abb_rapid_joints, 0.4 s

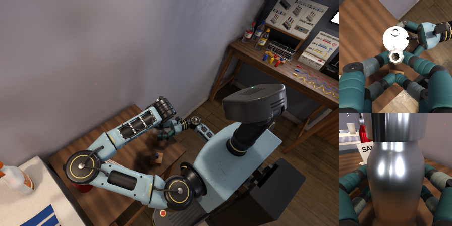R joints -15 -6 -6 111 -106 66 -170, 415 23 93, 37 93 -8, 93 -37 0, 66, tips 19 -41 131, 19 42 131, -19 42 131, -19 -42 131. L joints 99 45 -81 135 86 -83 145, 372 57 248, 32 -24 -92, -59 -81 0, 7, tips 19 12 130, 19 -11 130, -19 -5 128, -19 5 129. Torso joints 742. Base. Camera 1 401 951, 43 -46 -77, -63 -77 11
T_ROB_R: MoveAbsJ [-14.6,-6.4,-5.9,111.5,-106.1,66.1,-170.2], vmax, fine, tool0;
T_ROB_R: g_MoveTo 66.3;
T_ROB_R: Set_thumb [18.5,-40.8,130.6];
T_ROB_R: Set_index [18.6,41.7,131.0];
T_ROB_R: Set_middle [-18.6,42.1,131.2];
T_ROB_R: Set_ring [-18.6,-41.6,131.2];
T_ROB_L: MoveAbsJ [99.0,45.0,-80.6,135.0,86.3,-83.0,145.5], vmax, fine, tool0;
T_ROB_L: g_MoveTo 6.8;
T_ROB_L: Set_thumb [18.7,12.3,129.8];
T_ROB_L: Set_index [18.6,-10.7,130.4];
T_ROB_L: Set_middle [-18.6,-5.3,128.5];
T_ROB_L: Set_ring [-18.6,5.1,128.5];
Set_torso [741.6];
Set_base [0.0,0.0,0.0];

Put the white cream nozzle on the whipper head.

T_ROB_R: MoveAbsJ [-14.6,-6.4,-5.9,111.2,-106.1,66.2,-170.2], vmax, fine, tool0;
T_ROB_R: g_MoveTo 51.7;
T_ROB_R: Set_thumb [17.8,-14.6,126.4];
T_ROB_R: Set_index [19.6,3.1,121.3];
T_ROB_R: Set_middle [-17.6,2.5,121.3];
T_ROB_R: Set_ring [-17.6,-3.5,122.2];
T_ROB_L: MoveAbsJ [96.8,42.3,-83.6,132.7,81.1,-81.4,145.6], vmax, fine, tool0;
T_ROB_L: g_MoveTo 0.0;
T_ROB_L: Set_thumb [18.7,-2.0,123.0];
T_ROB_L: Set_index [18.6,12.7,117.3];
T_ROB_L: Set_middle [-18.6,13.4,117.6];
T_ROB_L: Set_ring [-18.6,-13.3,117.8];
Set_base [-0.1,0.0,0.0];
